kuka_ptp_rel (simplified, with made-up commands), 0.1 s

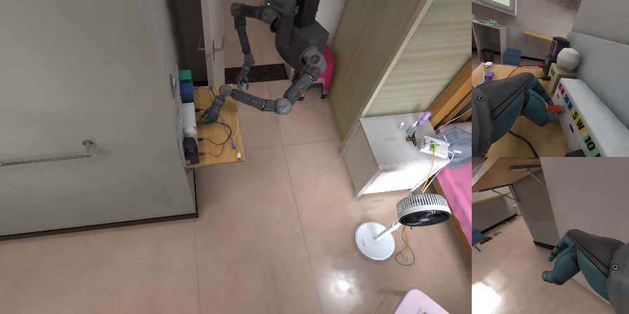R joints 34 71 -101 128 -49 -32 160, 300 -121 546, 6 74 -67, 100 -8 0, 14, tips 15 27 124, 15 68 126, 6 43 74, -10 40 66. L joints 61 20 -47 75 2 -80 120, 787 194 846, 71 -25 -66, -35 -94 -1, 7, tips 16 -31 124, 16 -60 126, 7 -44 67, -10 -41 59. Torso joints 113. Base. Camera 1180 1245 2357, -26 -43 -87, -87 49 1

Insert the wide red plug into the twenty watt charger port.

R: GRIP(14.1)
L: GRIP(0.0)
